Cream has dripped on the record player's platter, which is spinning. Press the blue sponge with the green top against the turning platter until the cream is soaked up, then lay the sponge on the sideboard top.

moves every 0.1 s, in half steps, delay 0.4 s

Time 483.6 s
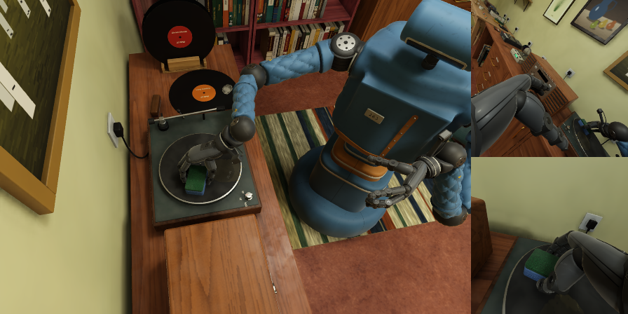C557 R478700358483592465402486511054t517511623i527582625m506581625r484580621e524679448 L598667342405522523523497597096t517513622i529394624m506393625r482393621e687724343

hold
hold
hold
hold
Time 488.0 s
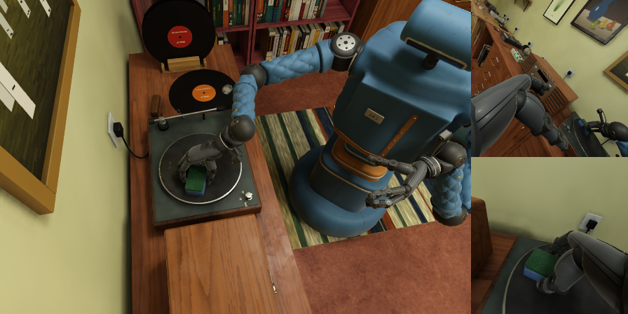C557 R478700358483592465402486511054t517511623i527582625m506581625r484580621e524679448 L598667342405522523523497597096t517513622i529394624m506393625r482393621e687724343

hold
hold
hold
hold
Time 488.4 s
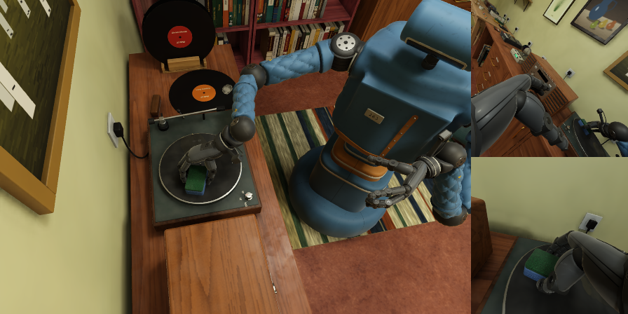C557 R478700358483592465402486511054t517511623i527582625m506581625r484580621e524679448 L598667342405522523523497597096t517513622i529394624m506393625r482393621e687724343

hold
hold
hold
hold
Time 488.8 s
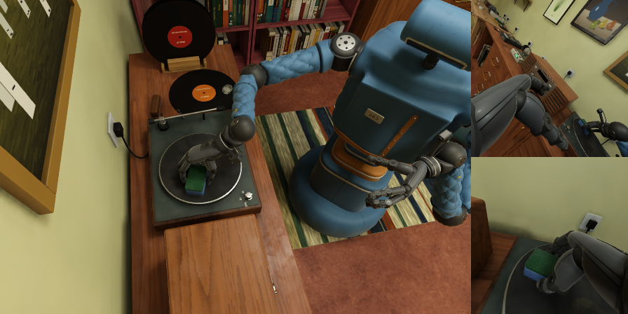C557 R478700358483592465402486511054t517511623i527582625m506581625r484580621e524679448 L598667342405522523523497597096t517513622i529394624m506393625r482393621e687724343

hold
hold
hold
hold
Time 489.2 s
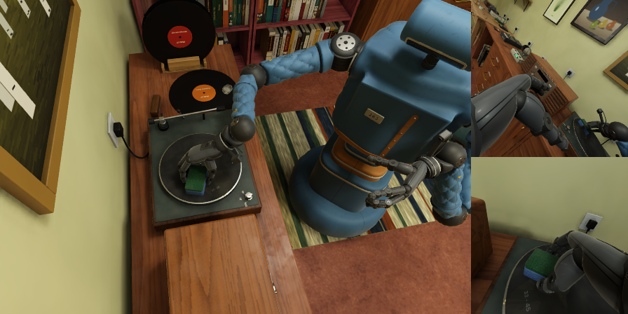C557 R478700358483592465402486511054t517511623i527582625m506581625r484580621e524679448 L598667342405522523523497597096t517513622i529394624m506393625r482393621e687724343

hold
hold
hold
hold
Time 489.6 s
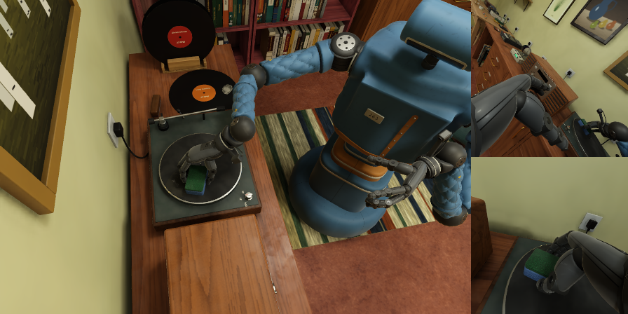C557 R478700358483592465402486511054t517511623i527582625m506581625r484580621e524679448 L598667342405522523523497597096t517513622i529394624m506393625r482393621e687724343

R502500498
R502500484
R499500468
R497500451
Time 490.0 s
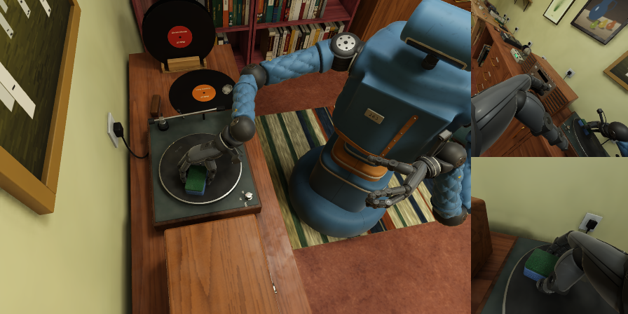C557 R478700358483592465402486511054t517511623i527582625m506581625r484580621e524679448 L598667342405522523523497597096t517513622i529394624m506393625r482393621e687724343

R496500441e519484434
R497500439
R496498441
R498500445
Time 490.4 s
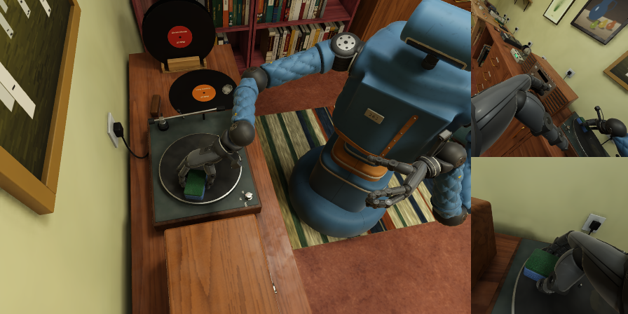C557 R478700352484592465401487511054t517511623i527582625m506581625r484580621e525679444 L598667342405522523523497597096t517513622i529394624m506393625r482393621e687724343

R497500449
R498500462
R501500474
R502502486
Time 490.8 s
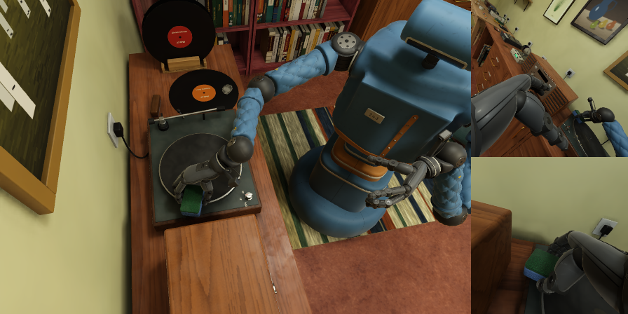C557 R477700339484592465401487511054t517511623i527582625m506581625r484580621e530675430 L598667342405522523523497597096t517513622i529394624m506393625r482393621e687724343

R501504494500500500500
R502504500
R504502502
hold
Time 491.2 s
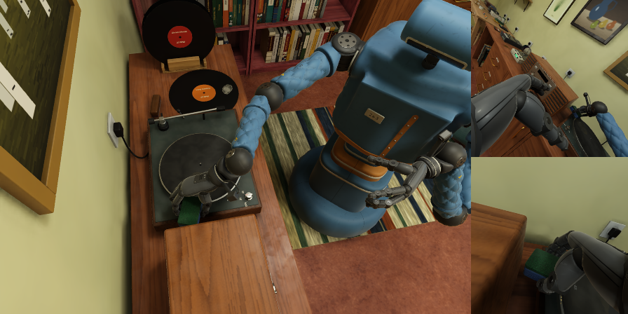C557 R476700330484592465402486511054t517511623i527582625m506581625r484580621e536673419 L598667342405522523523497597096t517513622i529394624m506393625r482393621e687724343

R502502504
hold
hold
hold
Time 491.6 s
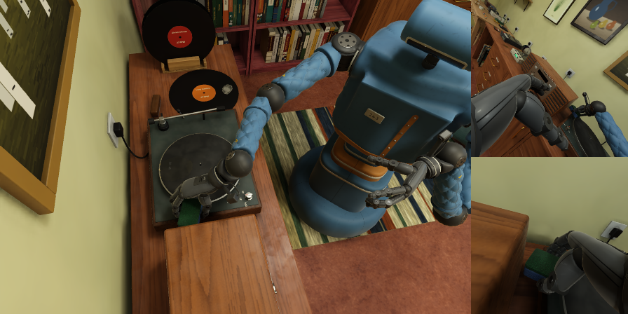C557 R476701330484592466401487511054t517511623i527582625m506581625r484580621e537672418 L598667342405522523523497597096t517513622i529394624m506393625r482393621e687724343

hold
hold
hold
hold
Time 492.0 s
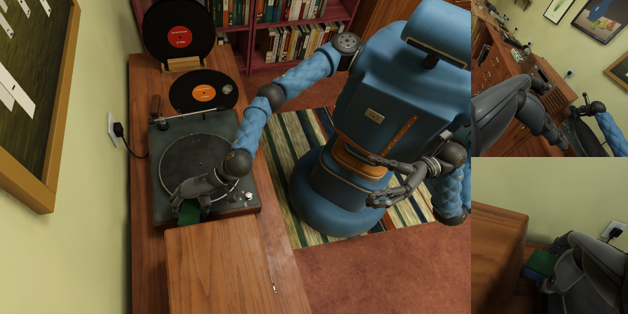C557 R476701330484592466401487511054t517511623i527582625m506581625r484580621e536673418 L598667342405522523523497597096t517513622i529394624m506393625r482393621e687724343

hold
hold
hold
hold
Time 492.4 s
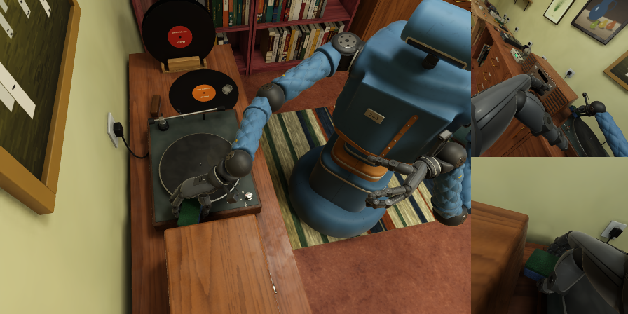C557 R476701330484592466401487511054t517511623i527582625m506581625r484580621e536673418 L598667342405522523523497597096t517513622i529394624m506393625r482393621e687724343

hold
hold
hold
hold
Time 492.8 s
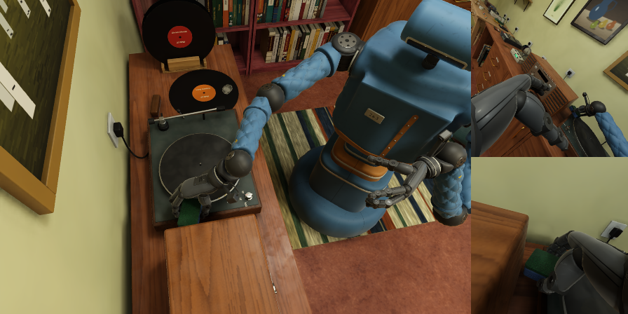C557 R476701330484592466401487511054t517511623i527582625m506581625r484580621e536673418 L598667342405522523523497597096t517513622i529394624m506393625r482393621e687724343

hold
R504500504
hold
hold
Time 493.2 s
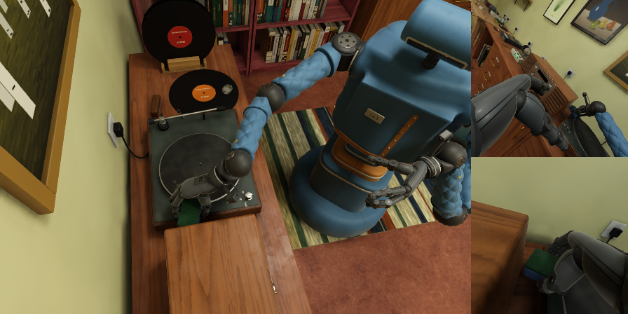C557 R476701330484592466401487511054t517511623i527582625m506581625r484580621e536673418 L598667342405522523523497597096t517513622i529394624m506393625r482393621e687724343

hold
hold
hold
hold
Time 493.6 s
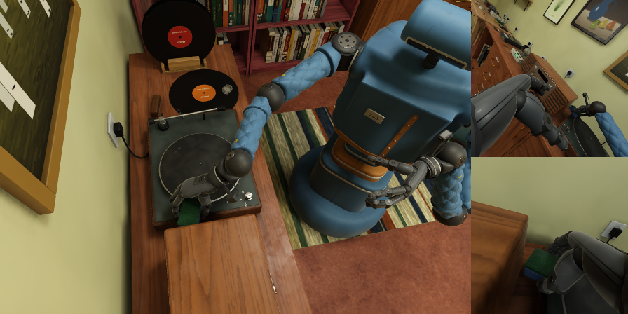C557 R476701330484592466401487511054t517511623i527582625m506581625r484580621e536673418 L598667342405522523523497597096t517513622i529394624m506393625r482393621e687724343

hold
hold
hold
hold
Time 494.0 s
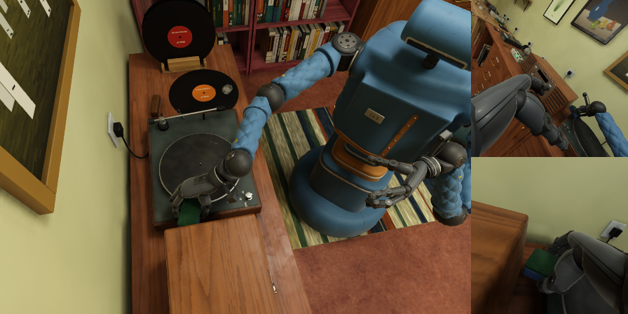C557 R476701330484592465401487511054t517511623i527582625m506581625r484580621e536673418 L598667342405522523523497597096t517513622i529394624m506393625r482393621e687724343

hold
hold
hold
hold
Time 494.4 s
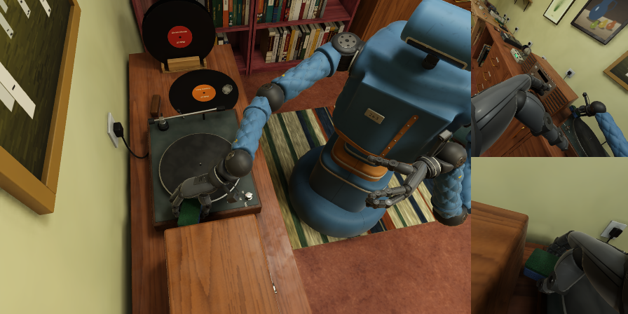C557 R476701330484592466401487511054t517511623i527582625m506581625r484580621e536673418 L598667342405522523523497597096t517513622i529394624m506393625r482393621e687724343

hold
hold
hold
hold
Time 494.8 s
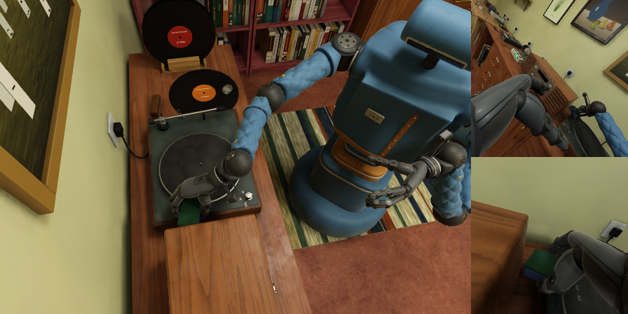C557 R476701330484592466401487511054t517511623i527582625m506581625r484580621e536673418 L598667342405522523523497597096t517513622i529394624m506393625r482393621e687724343

hold
hold
hold
hold
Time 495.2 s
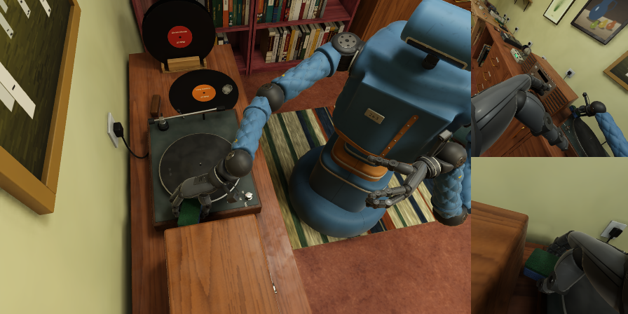C557 R476701330484592466401487511054t517511623i527582625m506581625r484580621e536673418 L598667342405522523523497597096t517513622i529394624m506393625r482393621e687724343

hold
hold
hold
hold
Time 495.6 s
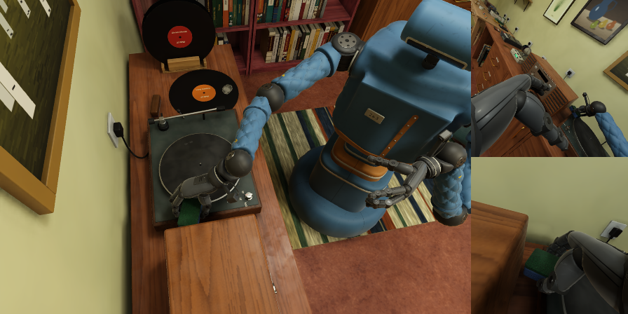C557 R476701330484592466401487511054t517511623i527582625m506581625r484580621e536673418 L598667342405522523523497597096t517513622i529394624m506393625r482393621e687724343

hold
hold
hold
hold
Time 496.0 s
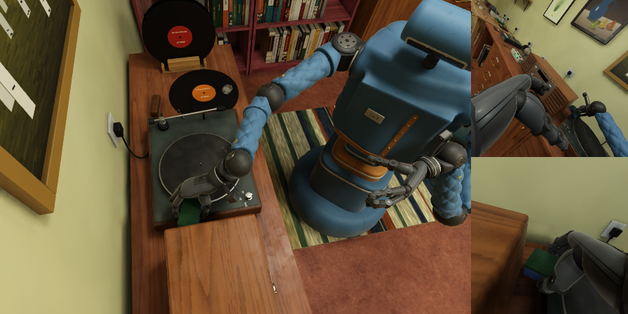C557 R476701330484592466401487511054t517511623i527582625m506581625r484580621e536673418 L598667342405522523523497597096t517513622i529394624m506393625r482393621e687724343

hold
hold
hold
hold
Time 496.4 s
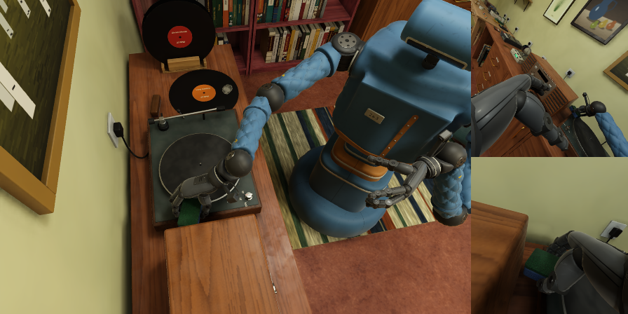C557 R476701330484592466401487511054t517511623i527582625m506581625r484580621e536673418 L598667342405522523523497597096t517513622i529394624m506393625r482393621e687724343

hold
hold
hold
hold
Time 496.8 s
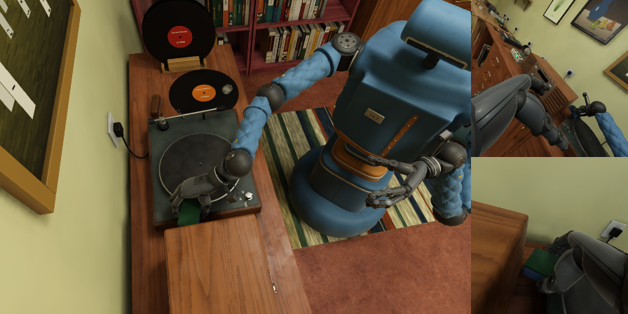C557 R476701330484592466401487511054t517511623i527582625m506581625r484580621e536673418 L598667342405522523523497597096t517513622i529394624m506393625r482393621e687724343

hold
hold
hold
hold
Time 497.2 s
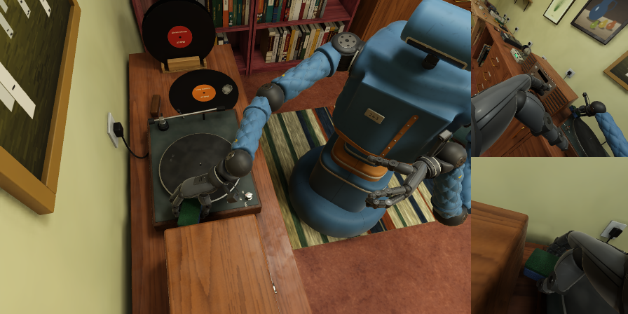C557 R476701330484592466401487511054t517511623i527582625m506581625r484580621e536673418 L598667342405522523523497597096t517513622i529394624m506393625r482393621e687724343

hold
hold
hold
hold
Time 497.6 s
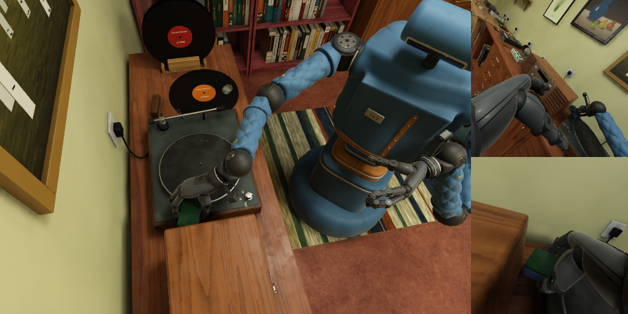C557 R476701330484592466401487511054t517511623i527582625m506581625r484580621e536673418 L598667342405522523523497597096t517513622i529394624m506393625r482393621e687724343

hold
hold
hold
hold
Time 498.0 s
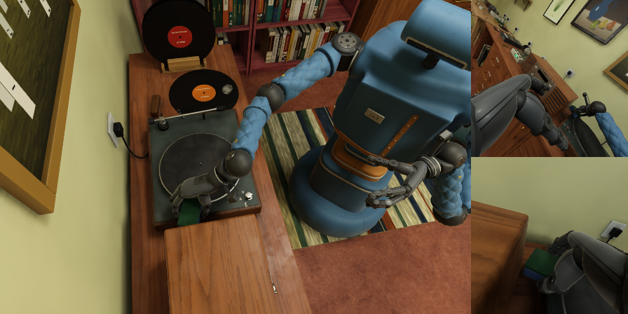C557 R476701330484592466401487511054t517511623i527582625m506581625r484580621e536673418 L598667342405522523523497597096t517513622i529394624m506393625r482393621e687724343

hold
hold
hold
hold
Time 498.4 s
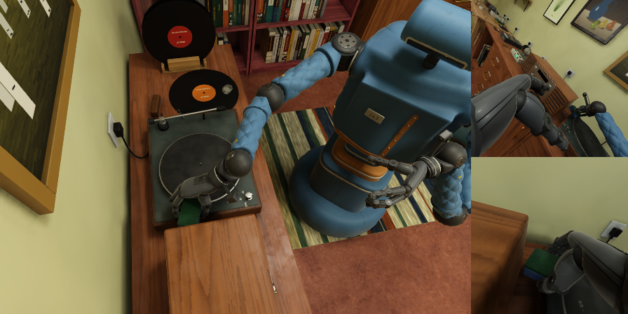C557 R476701330484592466401487511054t517511623i527582625m506581625r484580621e536673418 L598667342405522523523497597096t517513622i529394624m506393625r482393621e687724343

hold
R515480514
R532460524
R555452534500498500500
